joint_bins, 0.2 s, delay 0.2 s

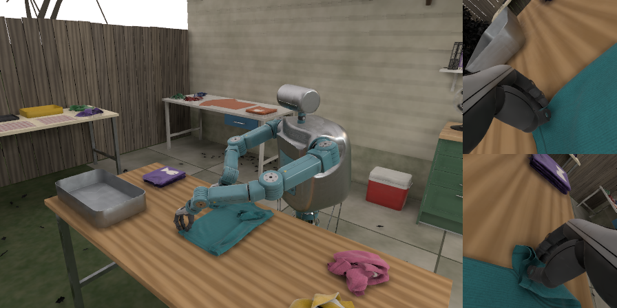R joints 84 -7 -94 64 56 -112 144, 517 -14 816, 0 0 -100, 29 -96 0, 13, tips 16 35 122, 21 61 124, 4 64 124. L joints 82 19 -75 37 97 -51 -42, 695 175 814, 0 0 -100, -66 75 0, 5, tips 16 -39 121, 21 -56 124, 4 -61 124. Torso joints 245. Base. Camera 800 1304 1576, -25 -91 -34, -97 25 2

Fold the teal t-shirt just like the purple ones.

128 128 128 128 128 128 128 3 128 130 128 128 126 128 128 127 128 128 128 128 128 128 128 128 0 128 126 128 128 130 128 128 130 128 128 128 128 128
